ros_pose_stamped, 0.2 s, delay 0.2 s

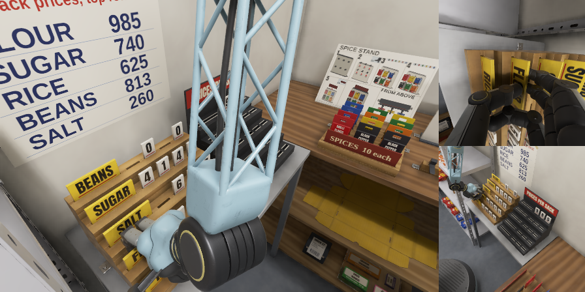R 680 4 889, 61 -18 -77, 74 -22 64, 0, tips 0 8 164, 30 32 179, 0 29 180, -30 -25 119. Camera 456 196 1364, 29 -74 -61, -93 -37 1
pose: {position: {x: 0.6797, y: 0.0035, z: 0.8889}, orientation: {x: 0.753, y: 0.563, z: 0.205, w: 0.272}}
gripper: {position: 0.0000}
thumb: {thumb_x: 0.0000, thumb_y: 0.0079, thumb_z: 0.1644}
index: {index_x: 0.0303, index_y: 0.0324, index_z: 0.1785}
middle: {middle_x: 0.0000, middle_y: 0.0291, middle_z: 0.1796}
ring: {ring_x: -0.0303, ring_y: -0.0253, ring_z: 0.1192}

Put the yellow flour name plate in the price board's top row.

pose: {position: {x: 0.6711, y: -0.0027, z: 0.9440}, orientation: {x: 0.753, y: 0.564, z: 0.205, w: 0.270}}
thumb: {thumb_x: 0.0000, thumb_y: 0.0076, thumb_z: 0.1650}
index: {index_x: 0.0303, index_y: 0.0322, index_z: 0.1785}
middle: {middle_x: 0.0000, middle_y: 0.0245, middle_z: 0.1786}
ring: {ring_x: -0.0303, ring_y: -0.0252, ring_z: 0.1191}
